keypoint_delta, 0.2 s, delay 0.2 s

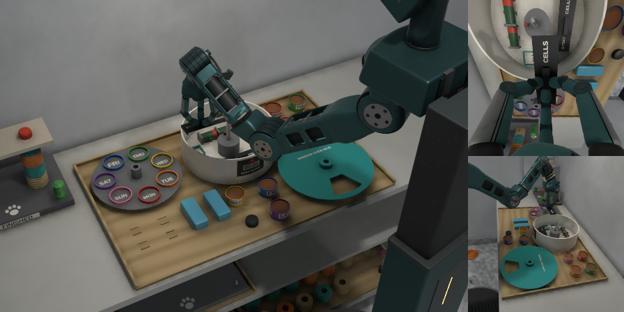R -89 1141 1425, 1 100 -1, -1 -1 -100, 11, tips 0 -14 152, 13 7 151, -11 6 151. Base. Camera 1333, 0 67 74, 100 0 0

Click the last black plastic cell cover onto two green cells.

R522531582500500492499500514t500506497i494495497m504498498 B500500500
